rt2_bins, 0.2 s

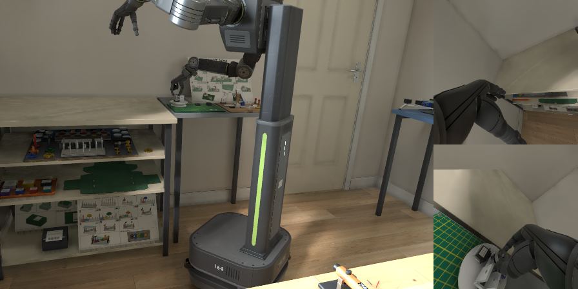R 564 -187 874, 4 -2 -100, 75 66 2, 11, tips 12 23 104, 12 56 105, 5 38 52, -9 36 47, -18 35 43. L 380 402 1195, 0 0 -100, -100 0 0, 81, tips 13 10 103, 18 -89 104, 3 -90 105, -11 -90 102, -24 -88 86. Base. Camera -635 1472 1205, 46 -84 -29, -86 -50 6

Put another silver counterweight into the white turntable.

0 127 128 127 128 128 128 255 128 128 128 128 128 128 128 128 128 128 128 128 128 128 128 128 128 128 128 128 128 0 128 128 128 128 128 128 128 128 128 128 128 128 128 128 128 128 128 128
